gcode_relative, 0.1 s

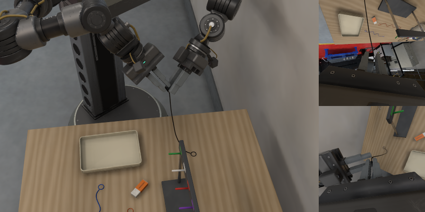R 601 -183 297, 49 40 -78, -2 -89 -46, 8. L 613 -164 283, 8 -79 -61, 88 -24 42, 19. Camera 1206 -696 1123, -51 41 -76, 63 77 0

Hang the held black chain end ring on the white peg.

T1 G91 G1 X0.0 Y0.0 Z0.0 A0.0 B0.0 C0.0 S5.5
T2 G91 G1 X0.0 Y0.0 Z0.0 A0.0 B0.0 C0.0 S17.2
